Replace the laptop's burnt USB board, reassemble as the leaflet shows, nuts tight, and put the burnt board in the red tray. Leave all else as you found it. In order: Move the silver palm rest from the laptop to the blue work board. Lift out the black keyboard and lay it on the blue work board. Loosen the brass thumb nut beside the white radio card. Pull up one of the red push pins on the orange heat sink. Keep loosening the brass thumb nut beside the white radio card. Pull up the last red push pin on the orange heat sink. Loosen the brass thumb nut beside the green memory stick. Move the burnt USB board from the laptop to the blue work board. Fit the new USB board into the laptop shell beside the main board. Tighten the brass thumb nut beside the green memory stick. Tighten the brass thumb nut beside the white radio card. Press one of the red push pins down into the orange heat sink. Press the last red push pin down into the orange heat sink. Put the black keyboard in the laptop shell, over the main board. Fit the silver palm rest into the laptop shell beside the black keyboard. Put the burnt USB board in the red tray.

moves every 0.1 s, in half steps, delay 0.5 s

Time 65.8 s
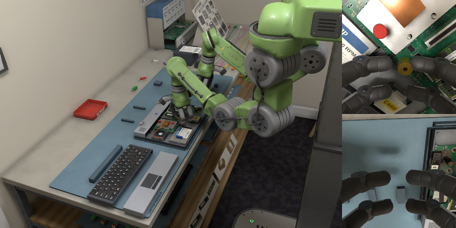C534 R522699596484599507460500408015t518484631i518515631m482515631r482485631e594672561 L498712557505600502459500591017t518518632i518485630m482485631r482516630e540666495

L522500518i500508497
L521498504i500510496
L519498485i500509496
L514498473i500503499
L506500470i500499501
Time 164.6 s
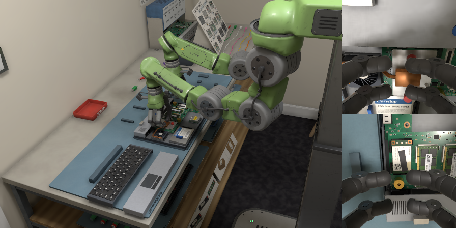C534 R494700588508600497460500408015t518485630i518515631m482516630r482485631e560658570 L477709548510599496540500592013t518513627i518484631m482485631r482515631e527656499

Lt500507507
L505510494
L504496496t500508507
L510484494t500508507
L526480488
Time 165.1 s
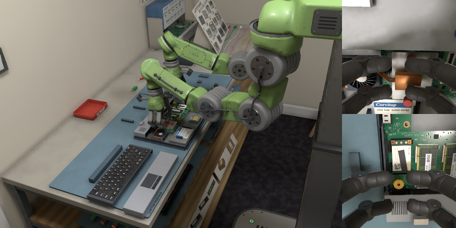C534 R493701588508600497460500408015t518485630i518515631m482516630r482485631e560658569 L477710548510599496540500592013t518513628i518484631m482485631r482515631e527657499

L541480480t500503502
L553484475t500496496
L554492473t500495495
L539504480t500495496
L524512488t500498498
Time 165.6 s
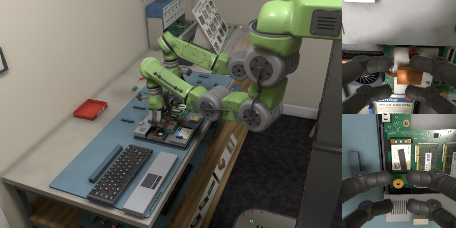C534 R493701588508600497460500408015t518485630i518515631m482516630r482485631e560658569 L478708547511599495540500592020t519520635i518484631m482485631r482515631e528656498

L511512496t500499499
L504510500
L503504499
L505502498
L505502498
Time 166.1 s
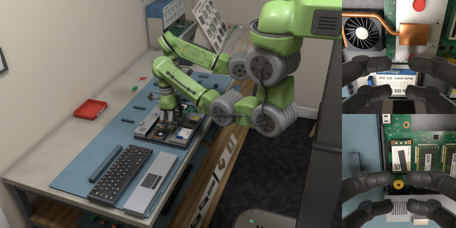C534 R493700588508600497460500408015t518485630i518515631m482516630r482485631e560658570 L490706541511599495540500592016t519516631i518484631m482485631r482515631e537657491

L505502498
L505504498
L505506498t500501502
L504512497
L504516497
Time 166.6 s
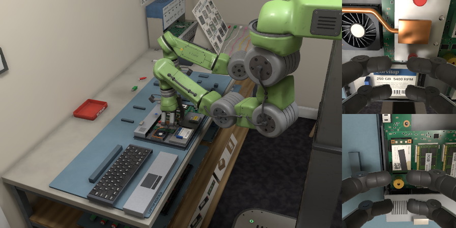C534 R493701588508600497460500408015t518485630i518515631m482516630r482485631e560658569 L491708541511599495540500592015t518515630i518484631m482485631r482515631e538658491

L504522496t500503503
L505524494
Lt500504505
L503514495t500505506
hold
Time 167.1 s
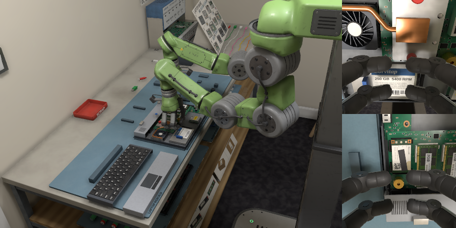C534 R493701588508600497460500408015t518485630i518515631m482516630r482485631e560658570 L491709542511599495540500592013t518514629i518484631m482485631r482515631e538659491

Lt500506507
hold
Lt500507507
R499498497t500496500i500504500m500504500r500496500 L503510495t500512507i500496500m500495500r500505500
R498492495500496500500t500490500i500510500m500509500r500490500 L503492495t499520507i500490500m500490500r500510500
R496488487499490502500t500485500i500515500m500514500r500485500 L502474492t499528506i500485500m500485500r500515500
R489494472498482504500t500484505i500518506m500517506r500482506 L496456482t499532506i500482506m500483506r500517506
